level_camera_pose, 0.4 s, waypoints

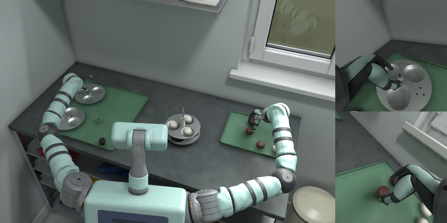R 384 1095 1082, -30 96 0, -1 0 100, 36, tips 13 6 105, 13 73 106, 6 36 62. L -430 1094 1345, 37 88 30, 63 0 -77, 22, tips 13 -15 104, 13 -64 106, 5 -36 62. Base. Camera 1155, 0 68 73, 100 0 0
R596774520470596500499500600036t500500500i500500500m500500500 L392774586537588530563500423022t500500500i500500500m500500500 B500500500

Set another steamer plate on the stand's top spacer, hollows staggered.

R596774521470595500499500600037m500500499 L394780590537588530563500422012t500494500i500509500
